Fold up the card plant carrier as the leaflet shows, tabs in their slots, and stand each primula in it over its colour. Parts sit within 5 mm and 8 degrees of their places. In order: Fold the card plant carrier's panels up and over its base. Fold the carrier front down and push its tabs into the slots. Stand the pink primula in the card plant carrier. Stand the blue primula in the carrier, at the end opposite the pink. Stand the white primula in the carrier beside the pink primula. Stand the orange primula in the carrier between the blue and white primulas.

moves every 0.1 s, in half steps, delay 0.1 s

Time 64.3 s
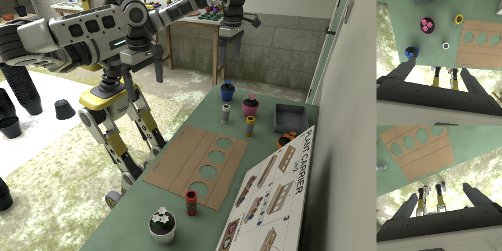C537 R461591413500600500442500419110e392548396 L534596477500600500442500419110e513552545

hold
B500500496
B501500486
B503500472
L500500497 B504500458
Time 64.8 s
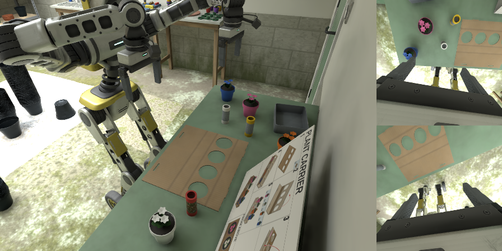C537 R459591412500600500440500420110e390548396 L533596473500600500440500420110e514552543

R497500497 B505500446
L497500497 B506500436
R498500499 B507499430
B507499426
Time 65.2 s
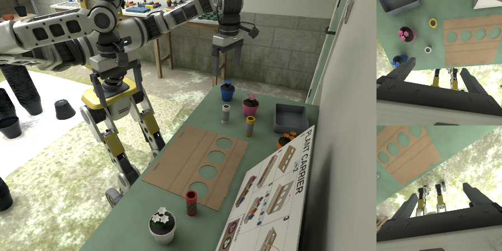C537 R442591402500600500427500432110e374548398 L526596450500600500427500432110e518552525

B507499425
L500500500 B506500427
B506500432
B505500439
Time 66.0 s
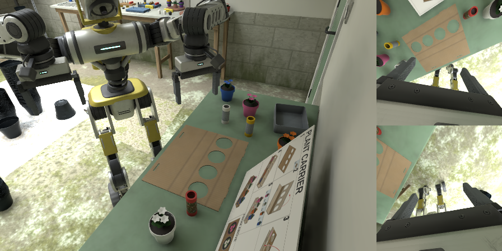C537 R403591392500600500408500462110e336548413 L498596407500600500407500462110e517552477

R503500503
R504500501
hold
hold
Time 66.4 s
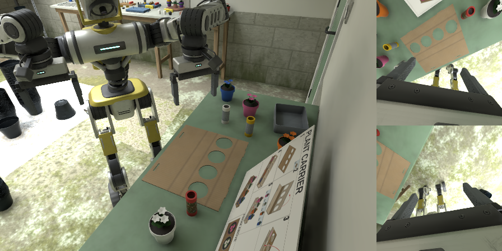C537 R403591392500600500407500463110e335548414 L498596406500600500407500463110e517552475

R516516506495496496500 L506510499500488500470
R538536510491490492500 L514522501500472500500
R559556517487484487500 L523534501500458500500
R572568520484480484500 L526542500500448500500
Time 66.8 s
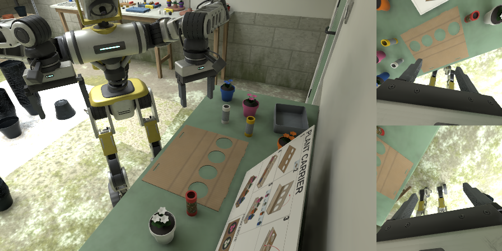C537 R408596393504600495409502458110e336549413 L500599406500600500413500451080e518553475

R580576522481476482500 L528548500500440500500
R585578523480476481500e536518481 L531548500500436500500
R585580526480476481500e544516482 L533548501500436500500
R585580526480476481500 L533548501500438500500
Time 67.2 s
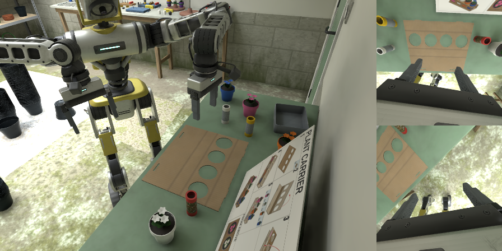C537 R425612398518597484418506443110e342553409 L506609406500600500443500418080e521557477

R585578526480476481500 L530550501500438500500
R583578525480476481500 L530550501500436500500e507512504
R585578526480476481500 L531550500500436500500
R585578526480476481500 L533548501500436500500
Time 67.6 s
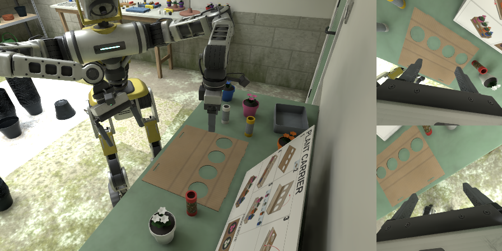C537 R443629404535590475431507428110e354559405 L513620407500600500486500401080e523560478

R586578524480478481500 L533550501500438500500
R585578526480478481500 L531548500498438499500
R579574524480478481500 L530550501498436499500
R573566521481480482500 L530548501500436500500
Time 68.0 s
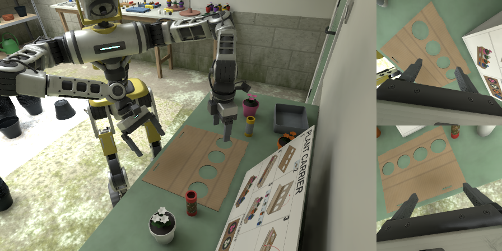C537 R461646410552580470445504417110e369572402 L519631407500600500533500406080e524564478

R559552517485484487500 L530550501500436500500
R542538511489488491500 L531548500500438500500e499516494
R522520502494494495500 L530546501500442500500e498512493
R506508499 L526542500500446500500e498514493
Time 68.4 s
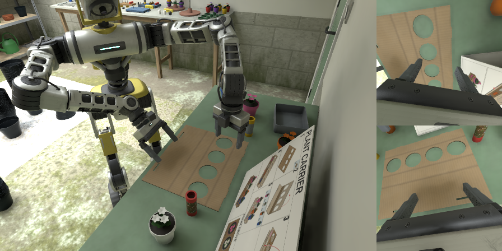C537 R473656413562572469455500411110e379585404 L526641407500600500572500431080e525569477

L520534501500456500500e499516494
L516522500500470500500e500512497
L508510499500484500500e500506500
hold
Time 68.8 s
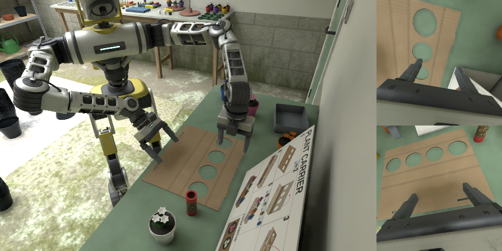C537 R473656413562572469455500411110e379586404 L530648407499600500589501454080e525572476

L500500500
hold
R500502500 L500504500
R501510498 L500524500
R501522498 L500548500
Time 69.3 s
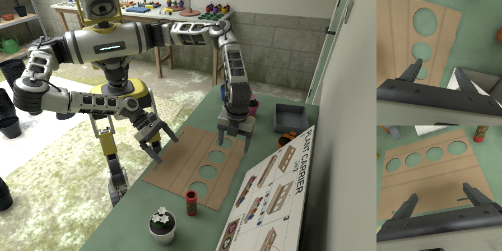C537 R473657413562572468455500411110e379586404 L530649407499600500589500455080e525572476

R501526498 L501562498
R501522498 L501562498
L500552497
R500504500 L500540500
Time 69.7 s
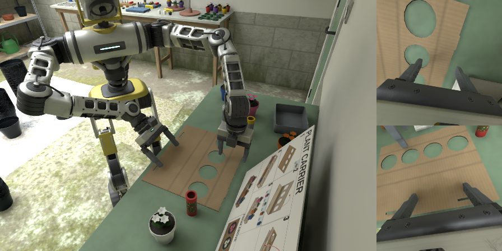C537 R473662413562572469455500411110e380590404 L530661407499600500589501455080e524578473

R500500500 L500528500
L500520500
hold
hold
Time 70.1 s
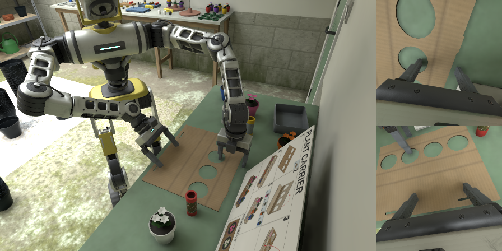C537 R473662413562572469455500411110e380590404 L530666407500600500589500455080e523582472

L500504500
hold
L499504502500500500460
L499502502500500500460
R500502500 L500502500500500500460
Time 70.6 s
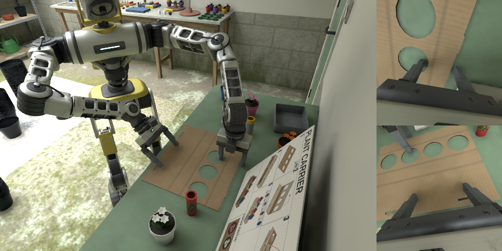C537 R473662413562572469455500411110e380590404 L530666407500600500589500455058e523582472

R500508500 L503502500500500500490
R500516500 L502502501500500500490
R499518502 L500502500500500500490
R499518502 L500500500501500498500
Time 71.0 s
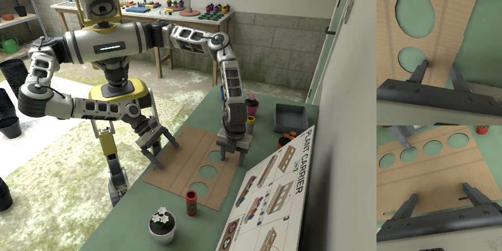C537 R473664413562572469455500411110e380591404 L530666407500600500589500455056e523582472

R497518500 L500486500496500489500
R496522502 L499472502491500480500
R496524502 L496460505488500474500e519464531
L493456505487500471500e517470532
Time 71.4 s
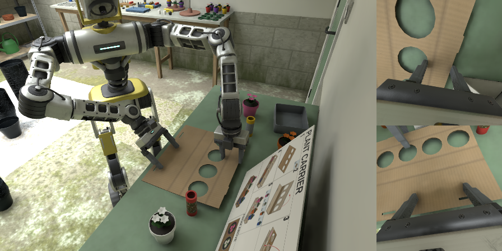C537 R473664413563571468455500411110e380593405 L530662407511599494589488455056e524578474

L489454507486500470500e516474531
L486452507486502470500e512478526
L484452507486502470500e509484520
L481454508486502470500
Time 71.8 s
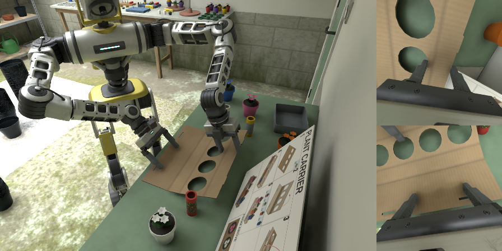C537 R473664413563570468455500411110e379593404 L528653408535592483582461458056e527572480

L480456509486502470500
L475458511486502470500e499488502
L473460514486500470500e498500496
L471464513486500473500e495500491
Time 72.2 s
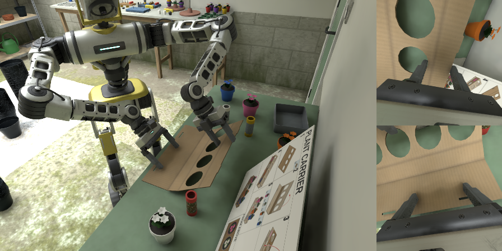C537 R473664413564570468455500411110e379593404 L524644410555578472570438464056e527569481

L473468511486500476500
L480476509490500481514
L494494501500500500500
L514514493509500518500
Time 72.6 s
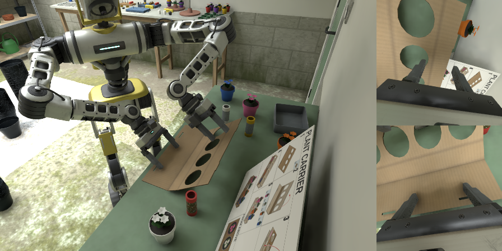C537 R473664413564570468455500411110e379593404 L519638413568565466558424470070e526569478

L530528486514500527500
L536532481516500531500
L550526474516500534500
L564522467517500532500
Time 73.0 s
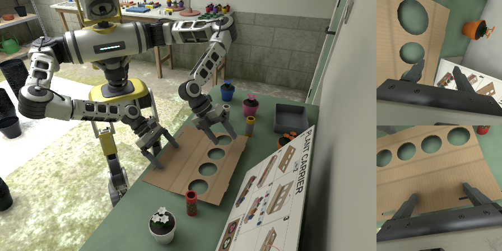C537 R473664413564570468455500411110e379593404 L525643409553580473572441464070e528570481

L576518461516500531500
L574520460516502531466
L559532469513502529500
L539550478512500526500
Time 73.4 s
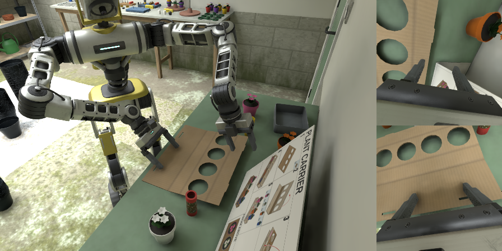C537 R473664413564570468455500411110e379593404 L540647402532593484583464458052e528574480

L522562489511500522500
L507564495509500518500
L495548503507500514500
L485526506507500511500
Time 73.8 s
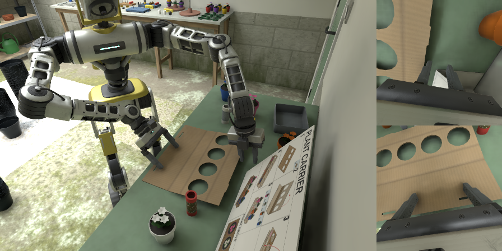C537 R473664413564570468455500411110e379593404 L544660400517598491588480456036e524584473

L485494509505500509500
L482468509507500511500
L474450512507502514500
L466440516509502518500
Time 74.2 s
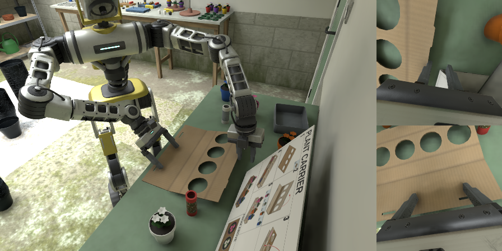C537 R473664413564570468455500411110e379593404 L541656401511599494589488456035e523584473

L455434523510500519500
L443432528512502520500
L430436535513502521500
L420444541515502523500e509466523
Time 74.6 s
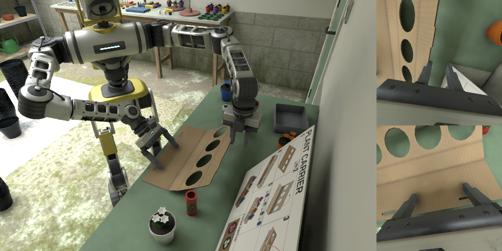C537 R473664413564570468455500411110e379593404 L533640406498600500589502455034e526577476

L413458543513502521500e511476522
L411472546513502521500e512488523
L415478544512500520500e511490522
L419490542513500521500e509500518
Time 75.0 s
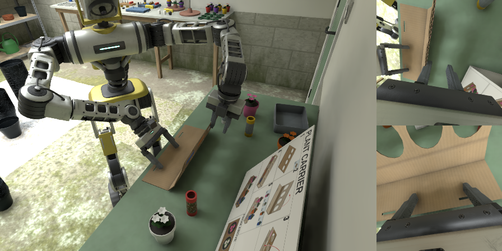C537 R473664413564570468455500411110e379593404 L515631414483598508587519455035e528572481

L428512537514500524500e506512508
L441528531514500524500e504522501
L454536524513500521500
L468536517510500519500
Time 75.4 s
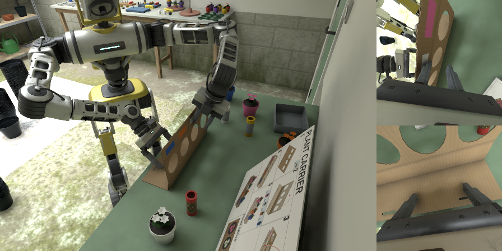C537 R473664413564570468455500411110e379593404 L501633422467593517583537458036e529574483

L474536512507500516500
L477536512509500515500
L474534512509502515500
L472530516510502516500
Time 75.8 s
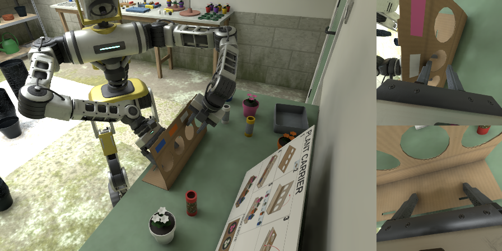C537 R473664413564570468455500411110e379593404 L495639425457588521578548461036e530579483

L469528516510500519500
L469524516511500522500
L469522516511500522500
L469522516512500523500
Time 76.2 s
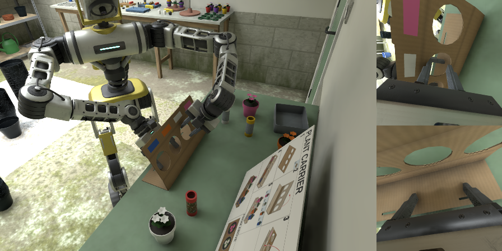C537 R473664413564570468455500411110e379593404 L488645428443577528569563465036e529584482

L470520514512500523500
L474516512511500522500
L485512509509500518500
L495508503505500512505
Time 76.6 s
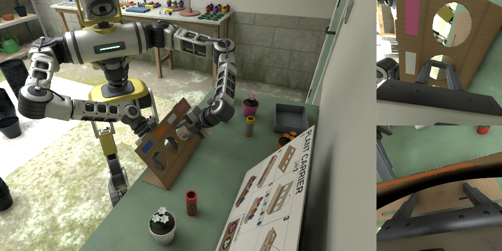C537 R473664413564570468455500411110e379593404 L483648431433566534559575470035e528591481

L500506500505502507500
L500502500505502507505
L501504498
L501502498500500500508
